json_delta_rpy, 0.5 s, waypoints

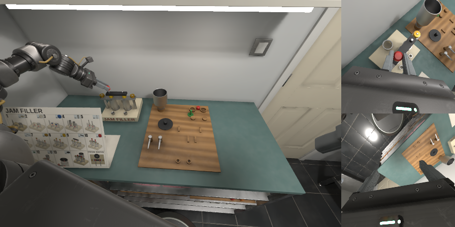R 266 -183 488, 11 16 -98, 20 96 18, 110. L 570 593 215, 49 -41 -77, -64 -77 0, 25. Base. Head 21 46. Camera 125 29 643, 64 25 -72, 36 -93 0

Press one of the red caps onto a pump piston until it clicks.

{"right": {"position": {"x": -0.5, "y": -0.6, "z": 0.4}, "rotation": {"roll": 0.0, "pitch": 0.1, "yaw": 0.1}}, "left": {"position": {"x": 0.0, "y": 0.0, "z": -14.0}, "rotation": {"roll": 0.0, "pitch": -0.1, "yaw": -0.1}, "grip": 0.15}, "head": {"pan": -0.1, "tilt": 0.0}}
